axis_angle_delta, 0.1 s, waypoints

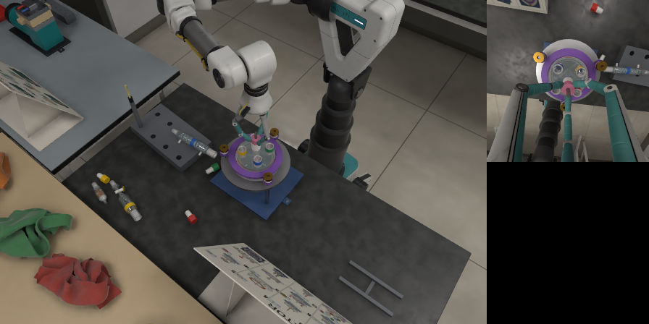R 421 -2 239, -1 0 -100, -23 -97 1, 21, tips 0 -16 198, 15 9 199, -15 9 199. Base. Camera 902 499 1130, -37 -43 -82, -74 68 -2

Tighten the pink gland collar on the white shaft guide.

position: 0.0 0.0 0.0; rotation: 0.00 0.00 -1.00 61.9; gripper: 0.7; thumb: 0.0 1.7 -0.6; index: -2.6 -1.3 -1.1; middle: 2.5 -1.4 -1.0
base: 0.1 0.0 0.0
